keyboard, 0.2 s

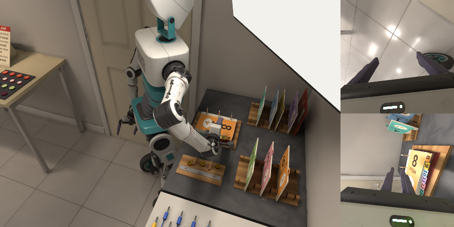R 238 896 932, 34 24 91, -8 97 -23, 22. L -373 1468 1413, -32 94 -11, 88 34 33, 128. Base. Camera 1860, -1 67 75, 100 2 0

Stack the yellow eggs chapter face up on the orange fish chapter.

B 0 0 2.2
